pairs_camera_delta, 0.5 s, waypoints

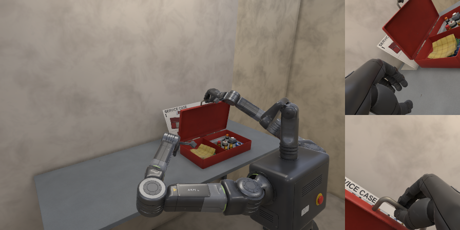R 224 -99 1563, -40 45 80, -41 -86 29, 0, tips 16 38 124, 20 50 125, 5 49 125, -12 52 121, -27 50 109. L 15 188 1219, -2 74 68, -13 67 -73, 26, tips 15 -26 124, 21 -67 126, 4 -67 126, -12 -68 122, -28 -70 109. Base. Camera 782, -1 -94 -34

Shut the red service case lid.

R: position x=+37 y=+28 z=-44 rotation rx=-0.6 ry=+0.0 rz=+0.4 thumb thumb_x=+2 thumb_y=+20 thumb_z=-8 index index_x=+0 index_y=-7 index_z=-3 middle middle_x=+0 middle_y=-2 middle_z=-1 ring ring_x=+0 ring_y=-3 ring_z=-1 little little_x=+0 little_y=+0 little_z=+0 | L: position x=+0 y=+0 z=+0 grip=+1 thumb thumb_x=+0 thumb_y=+0 thumb_z=+0 index index_x=+0 index_y=-1 index_z=-1 middle middle_x=+0 middle_y=+0 middle_z=+0 ring ring_x=+0 ring_y=+1 ring_z=+0 little little_x=-1 little_y=+0 little_z=+1 | base forward=+1 left=+0 turn_left=+0.0
